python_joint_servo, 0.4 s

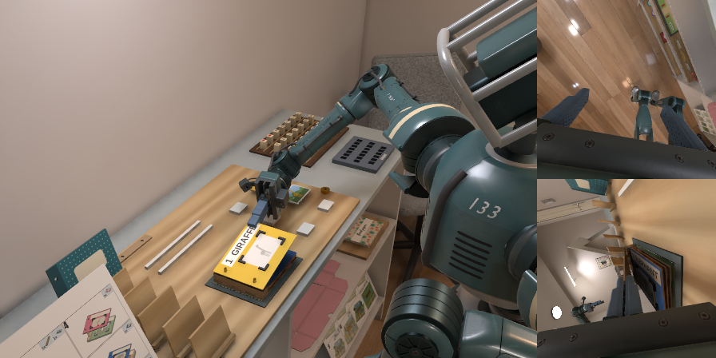R joints 75 103 -117 101 9 53 -40, 344 -402 84, 60 76 -25, -18 -17 -97, 1. L joints 140 67 -123 109 -69 97 -142, 393 339 265, 0 0 -100, 0 -100 0, 110. Torso joints 355. Base. Camera 633 662 827, -25 -83 -49, -96 28 2
right.servo_j([1.304, 1.801, -2.037, 1.759, 0.163, 0.930, -0.691])
right.gripper.move(0.001)
left.servo_j([2.437, 1.164, -2.144, 1.898, -1.198, 1.697, -2.478])
left.gripper.move(0.110)
torso.move(0.355)
base.move(0.000, 0.000, 0.000)

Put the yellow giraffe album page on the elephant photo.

right.servo_j([1.305, 1.790, -2.053, 1.748, 0.180, 0.934, -0.711])
right.gripper.move(0.000)
